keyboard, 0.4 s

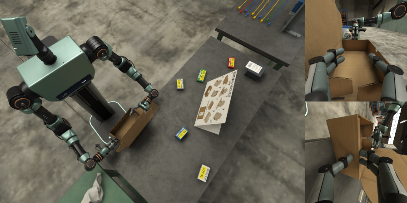R -333 1217 229, 57 40 71, 24 -92 32, 14, tips 0 -17 145, 12 14 145, -12 14 145. L -205 1197 404, -61 8 -78, -79 3 62, 57, tips 0 38 146, 12 -36 146, -12 -36 147. Base. Camera 2093, -5 91 40, 100 6 0

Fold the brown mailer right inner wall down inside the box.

R> f1 x14 index 0 2 1 middle 0 2 1 L> d45 f7 w56 i7 l4 z3 thumb 0 -1 0
